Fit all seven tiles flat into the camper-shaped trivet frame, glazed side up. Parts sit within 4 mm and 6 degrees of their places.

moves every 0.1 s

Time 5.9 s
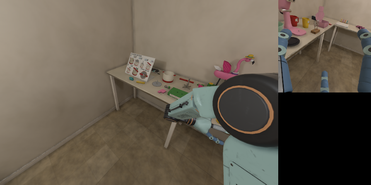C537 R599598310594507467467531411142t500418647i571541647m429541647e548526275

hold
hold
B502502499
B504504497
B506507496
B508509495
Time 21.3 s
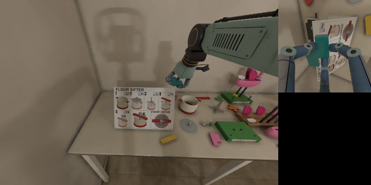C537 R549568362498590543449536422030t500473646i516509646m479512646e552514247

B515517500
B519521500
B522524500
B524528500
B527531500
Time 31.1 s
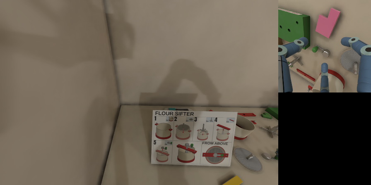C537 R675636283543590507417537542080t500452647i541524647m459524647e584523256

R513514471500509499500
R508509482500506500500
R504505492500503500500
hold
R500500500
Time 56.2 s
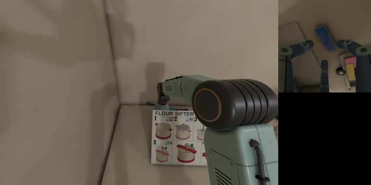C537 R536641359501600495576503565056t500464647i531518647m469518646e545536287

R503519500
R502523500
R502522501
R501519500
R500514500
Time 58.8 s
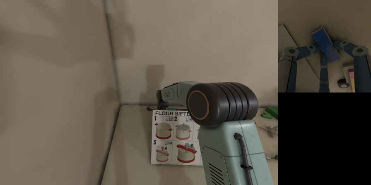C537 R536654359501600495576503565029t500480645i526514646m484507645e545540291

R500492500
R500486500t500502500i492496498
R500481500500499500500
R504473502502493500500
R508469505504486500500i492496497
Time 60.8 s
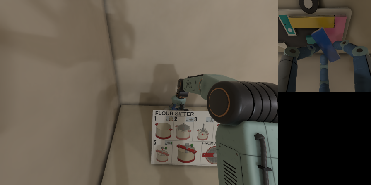C537 R569637383504597523415491552028t500480645i526514647m485507646e558539290

R521502516494467492500
R521503515493467493500m505499498
R520503515493467494500
R521502516493466496500
R520503516493467498500
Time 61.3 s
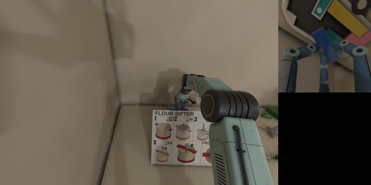C537 R580639391504599512400505492028t500480645i526514646m485507646e563552300

R519508515494469499500i493496498
R517512513495473500500
R511515508497482500500
R505516503499492500500
R501509500i492496497
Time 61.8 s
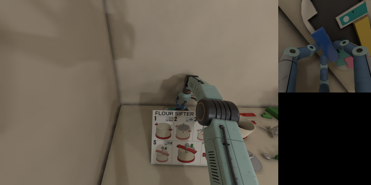C537 R588646396500600505412503453028t500480645i526514647m485507646e569569309

R500503500
hold
hold
R499503501500499499500
R498505501499497499500
R498505501
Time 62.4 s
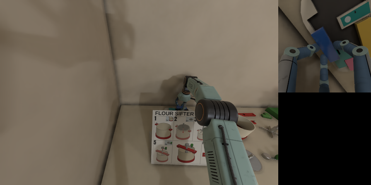C537 R587647396501600504413503451028t500480645i526514646m485507646e568570309

R500504500
R500504500m506500498
R500504500
R500504499
R500503497
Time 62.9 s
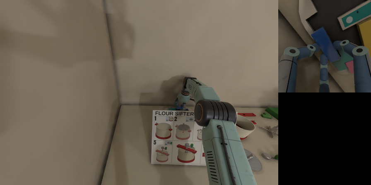C537 R587650396501600504413503451028t500480645i526514646m485507646e568571310

R500502497
hold
hold
hold
R500500500t500501500i496498499m503500499
Rt500499500i499500500m501500500
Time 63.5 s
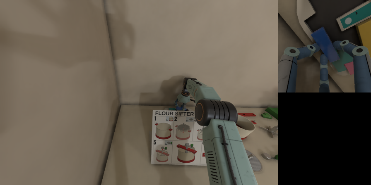C537 R587650396501600504413503451028t500480646i526514647m485507646e568570309

Rt500498500i502501500m498501500
Rt500496500i503502500m496503500
Rt500488500i509505499m486509500
Rt500488501i507505500m486510501
Ri502502500m490507501
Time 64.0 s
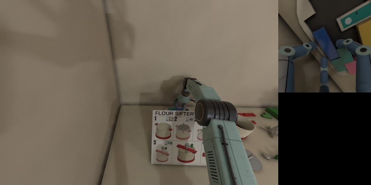C537 R587650396501600504413503451050t500469646i533518646m474513646e568570309

Ri497499500
Rm499502500
Rt500499500
hold
hold
R500494500
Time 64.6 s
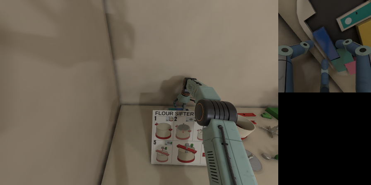C537 R587650396501600504413503451054t500465647i531517647m470518647e568570309

R500487500
R500478500
R500471500
R500460500
R501451499501502500500
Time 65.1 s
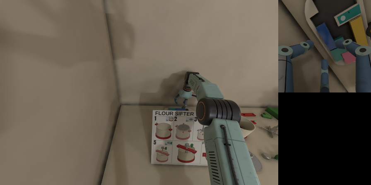C537 R587636396501600504413503451054t500465647i531517647m470518647e568567308

R506449496503510499500
R511454493506520498500
R515468491509527498500
R517482490511531499500
R519492489512533501500
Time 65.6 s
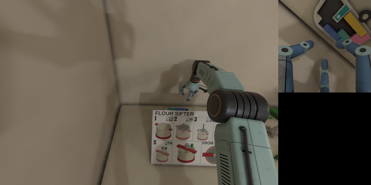C537 R594616393508598516401510488054t500465647i531517647m470518647e568549298

R519496489512533502500
R518497490512532504500
R519498490512532505500
R519499490512532506500
R519499490511532507500
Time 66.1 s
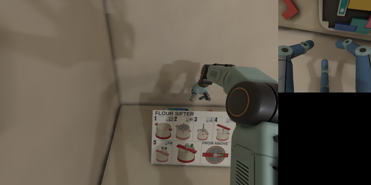C537 R603614388514594530410500544054t500465647i530517647m470518647e568537286

R519500490510532508500
R520501490509532508500
R520502490508532509500
R519502490508532510500
R520503490507532511500
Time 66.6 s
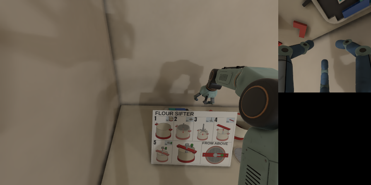C537 R615615382521591537459474587054t500465647i530517647m470518647e570533281

R520504490506532511500
R520504491506532510500
R518504491507530510500
R514503493506524508500
R510502495504516505500
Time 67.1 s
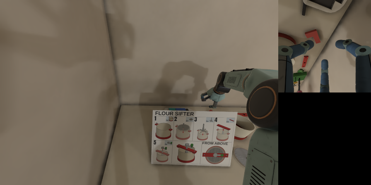C537 R625617377524590535517460590054t500465647i530517647m470518647e573533280

R505501498502508502500
R502500499500503501500
hold
hold
hold
B500498500
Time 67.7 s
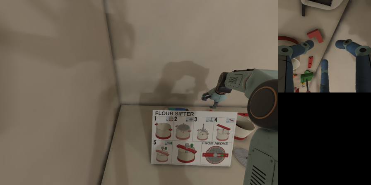C537 R627617376524591535524460588054t500465647i530517647m470518647e573533280

B500496500
B500493500
B500490500
B500487500
B500484500
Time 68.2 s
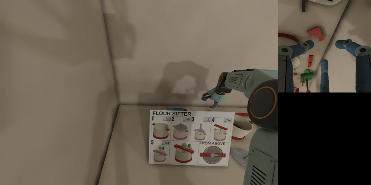C537 R627617376524591535524460588054t500465647i530517647m470518647e574533280

B500482500
B500480500
B500477501
B500474501
B500472500
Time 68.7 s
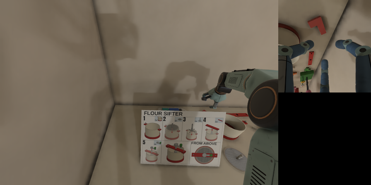C537 R627617376524591535524460588054t500465647i530517647m470518647e573533280

B500471500
B500469500
B500467500
B500465500
B500464501
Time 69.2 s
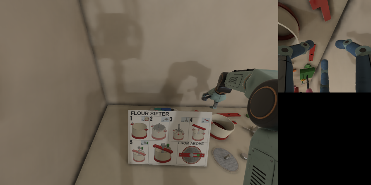C537 R627617376524591535524460588054t500465647i530517647m470518647e573533280

B500462501
B500462501
B500462500
B500460500
B500461500
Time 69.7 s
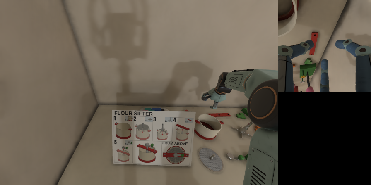C537 R627617376524591535524460588054t500465647i530517647m470518647e573533280

B500461501
B500460501
B500461500
B500462500
B500463500
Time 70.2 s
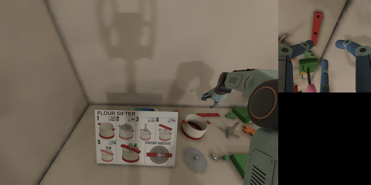C537 R627617376524591535524460588054t500465647i530517647m470518647e573533280

B500464501
B500465501
B500466500
B500468500
B500470500
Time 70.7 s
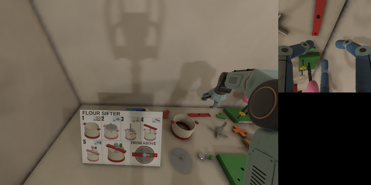C537 R627617376524591535524460588054t500465647i530517647m470518647e574533280

B500471500
B500473500
B500475501
B500478501
B500480500
